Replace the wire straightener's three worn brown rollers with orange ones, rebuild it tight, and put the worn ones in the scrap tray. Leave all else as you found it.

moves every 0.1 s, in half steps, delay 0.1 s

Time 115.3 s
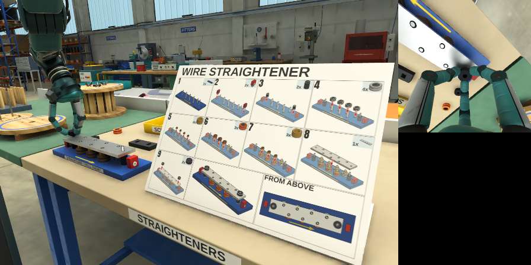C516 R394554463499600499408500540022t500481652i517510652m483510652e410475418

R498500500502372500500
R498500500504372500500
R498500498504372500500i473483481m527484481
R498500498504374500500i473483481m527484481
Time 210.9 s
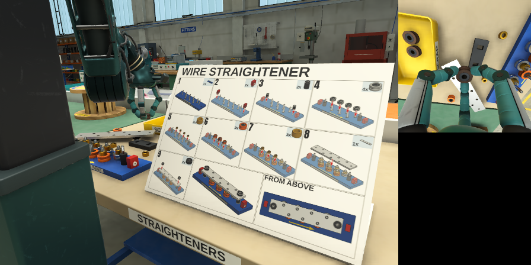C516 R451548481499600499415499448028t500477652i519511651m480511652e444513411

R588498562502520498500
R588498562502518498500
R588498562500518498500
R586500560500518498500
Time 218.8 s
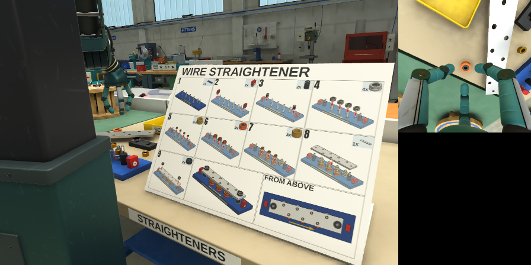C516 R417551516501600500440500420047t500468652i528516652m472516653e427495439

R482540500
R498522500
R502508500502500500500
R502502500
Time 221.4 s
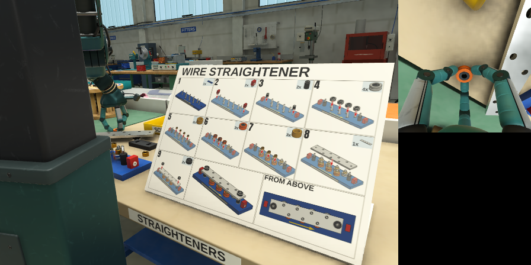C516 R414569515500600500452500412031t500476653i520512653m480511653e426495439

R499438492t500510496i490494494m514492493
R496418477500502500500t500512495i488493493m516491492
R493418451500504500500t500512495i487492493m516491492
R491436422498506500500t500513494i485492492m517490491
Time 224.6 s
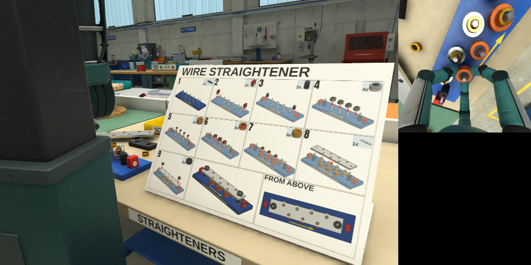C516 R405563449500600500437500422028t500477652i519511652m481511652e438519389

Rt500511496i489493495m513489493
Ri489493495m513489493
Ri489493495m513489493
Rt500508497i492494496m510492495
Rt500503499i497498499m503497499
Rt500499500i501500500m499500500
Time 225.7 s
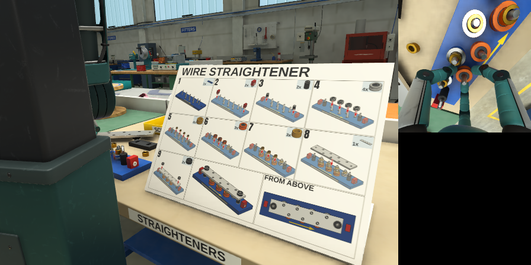C516 R405564449500600500437500422033t500474652i521512652m479512653e439519389

R506432501500502500500i502501500m498501500
R530432499500508500500
R559446498498518500500
R587470498498526500500
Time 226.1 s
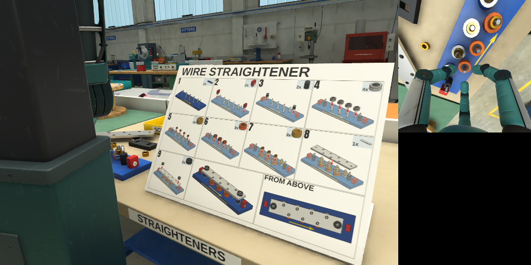C516 R407552449500600501436500424037t500473652i523513652m477513653e437518390

R601488499500530500500
R607500498500530498500
R605500498500530498500
R605500500500530498500
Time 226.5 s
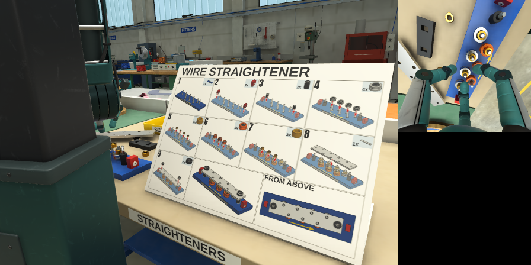C516 R426548449499600500422499438037t500473652i523513652m477513653e442519386

R605504500500530498500
R593524500500528498500
R575546498500522498500
R544552499500514498500
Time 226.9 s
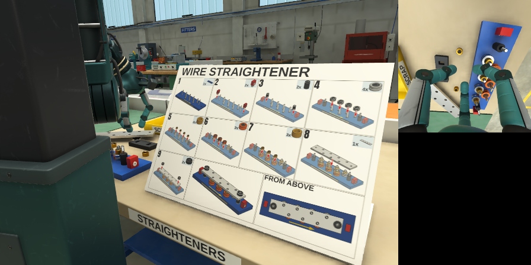C516 R447550448499600500411499455037t500473652i523514652m477513653e445519382

R518542500
R502524500
hold
hold
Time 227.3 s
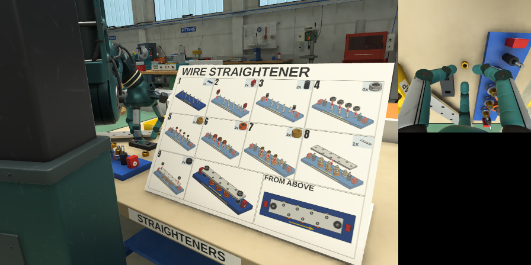C516 R452558448500600500408499461037t500473652i523514652m477513653e445519379

hold
R500512500500506500500
R500524500500512500500
R500538498500514500500
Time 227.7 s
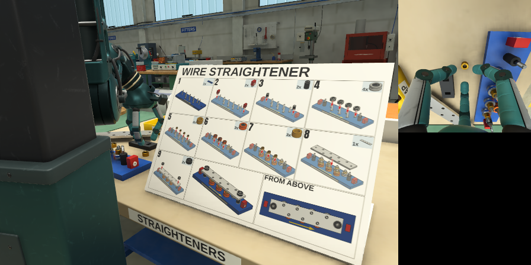C516 R452560448500600500407500463037t500473652i523514652m477513653e445519379

R498544500500514500500
R498540498
R500530500
R500518500
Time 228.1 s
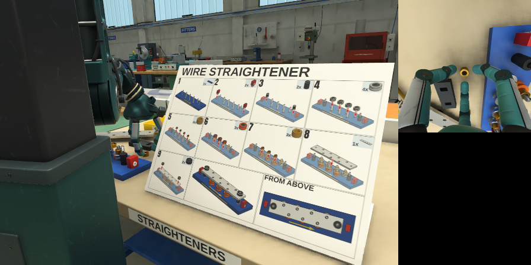C516 R452568448500600500405500470037t500473652i523514652m477513653e445519378

hold
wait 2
Rt500505500i496498500m505497499
hold
Rt500505500i496498500m505497500
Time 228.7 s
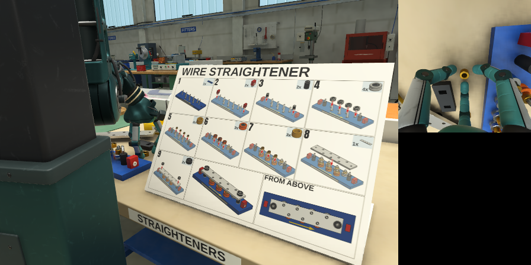C516 R452569448500600500405500470036t500474652i523513652m477513653e445519378

Rt500505500i496497500m504497500
Rt500505500i496498500m504498500
Rt500505500i496497500m505497500
Rt500505500i496497500m505497500
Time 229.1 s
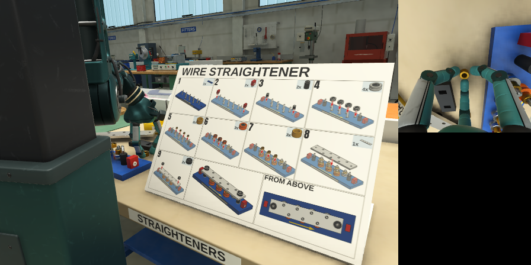C516 R452569448500600500405500470022t500481652i518510653m483510653e445519378

R500498500t500505500i496497500m505497500
R500484500t500501500i499499500m501499500
R500464500t500504497i494497496m506496496
R498436504500498500500t500508495i489494493m512493493
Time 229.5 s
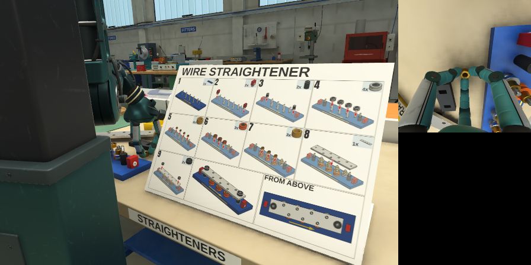C516 R452568448500600500405500470016t500484653i515509653m486508654e445519378

R493418507500494500500t500511494i486492492m515492491
R478420520500484500500
R464436532500474500500
R453460543500468500500m513493493
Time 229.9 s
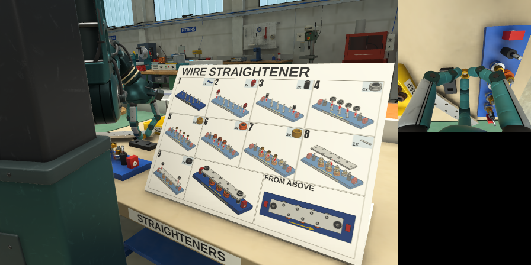C516 R450554449500600500406500465014t500485652i514508652m488507652e445519382

R451480547500464500500t500506498i491495496m509495496
R449494547500464500500
R453500543500466500500m509495495
R462500534500472502500t500507497
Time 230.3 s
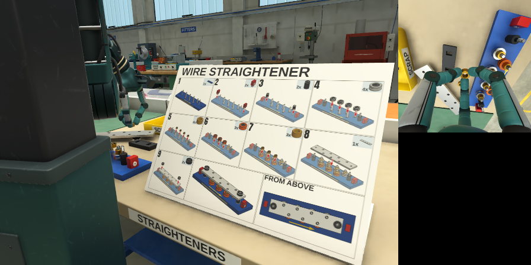C516 R440548459501600500417500444014t500485652i515508652m487507652e442518391

R473500525500480502500i490494495
R484500514500490502500
R493500505502496500500
hold
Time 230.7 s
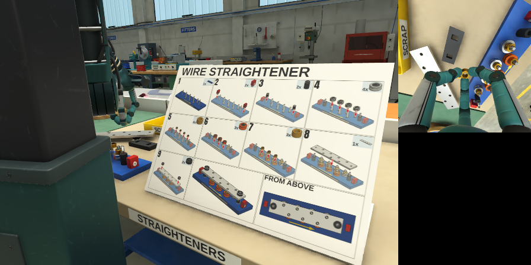C516 R434548464500600499427500432014t500485652i515508652m488507652e440518396

hold
B499500501
B490500508
B475500521
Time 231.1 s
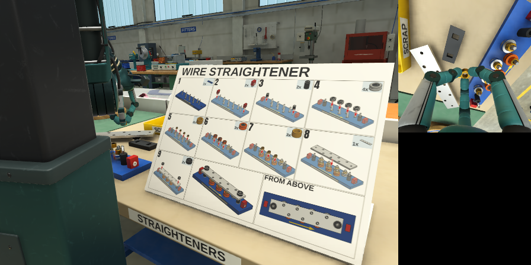C516 R434548464500600500427500432014t500485652i515508652m488507652e440518395

B460499535
B452498543
B454498541
B465499529
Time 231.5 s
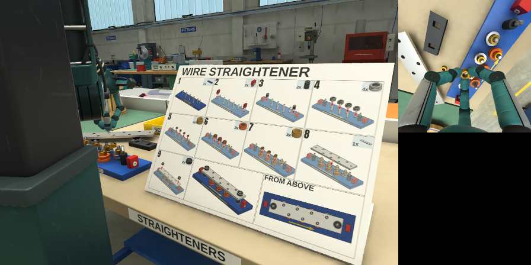C516 R423549451500600500433500426014t500485652i515508652m488507652e435518382

B482500514
hold
hold
hold
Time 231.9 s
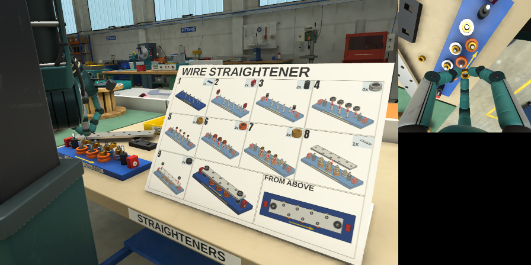C516 R415548439500600501437501422014t500485652i515508652m488507652e431518372

hold
R499496492500500500500
hold
R502500502
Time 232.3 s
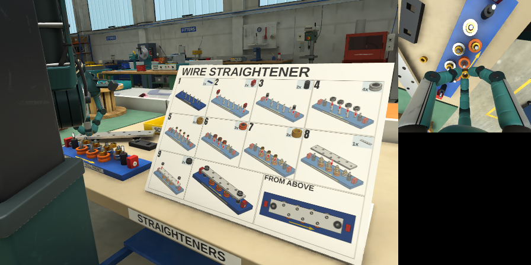C516 R416548440500600500437500422014t500485652i515508652m488507652e431518373

hold
hold
hold
R498508498
